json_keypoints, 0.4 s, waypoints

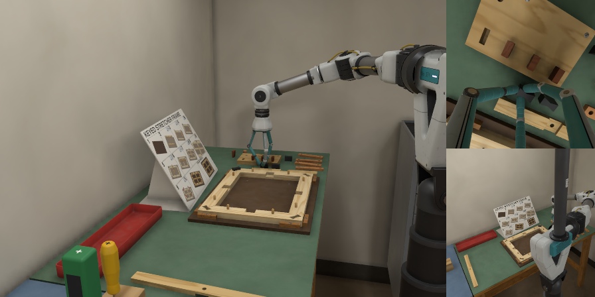R 478 -605 24, 0 0 -100, -98 21 0, 9, tips 0 -10 199, 10 6 199, -10 6 199. Base. Camera 446 1044 556, 11 -96 -27, -99 -11 -2
{"arm": {"points": [478.0, -605.3, 143.5, 491.9, -608.2, 23.5, 463.3, -602.1, 23.6], "thumb": [0.0, -9.9, 198.6], "index": [9.9, 5.7, 198.9], "middle": [-10.2, 5.7, 199.0]}, "base": [0.0, 0.0, 0.000]}

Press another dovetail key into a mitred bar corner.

{"arm": {"points": [478.8, -604.7, 147.7, 488.1, -606.6, 27.7, 468.6, -602.4, 27.7], "thumb": [0.0, -2.0, 196.4], "index": [-2.4, -1.2, 194.8], "middle": [2.1, -0.4, 194.7]}, "base": [0.0, -0.1, 0.000]}
